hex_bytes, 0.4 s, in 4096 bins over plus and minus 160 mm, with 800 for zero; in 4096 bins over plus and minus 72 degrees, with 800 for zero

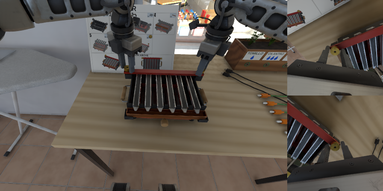R 218 283 377, 0 100 0, 62 0 78, 37. L -62 282 390, 0 100 0, 77 0 -64, 36. Base. Head 1 49. Camera 407, 0 75 66, 100 0 0

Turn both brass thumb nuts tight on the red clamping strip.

8008008008007FF310AAF7FE8007FC7FB8032B1AC4800800800800800
